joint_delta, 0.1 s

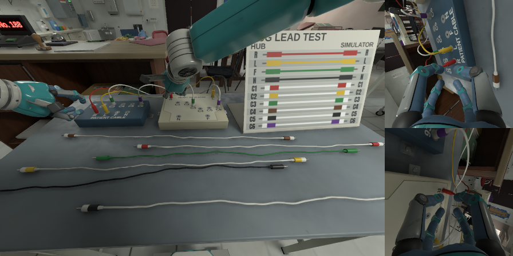R joints 82 11 -100 64 34 -44 136, 615 51 946, 72 24 -65, 65 -56 51, 29, tips 0 -21 123, 22 0 124, 0 22 123, -21 0 123. L joints 42 74 -71 113 12 -34 114, 512 335 945, 75 -19 -63, -64 -46 -62, 29, tips 0 21 123, 21 0 123, 0 -21 123, -21 0 123. Torso joints 548. Base. Head -2 41. Camera 160 -3 1149, 75 -3 -66, -4 -100 0

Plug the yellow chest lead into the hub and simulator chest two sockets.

R528557506618505450513501t500500500i500500500m500500500r499500500 L523531485532536493473501t500501500i500500500m500500500r500500500 B500500500 E500500
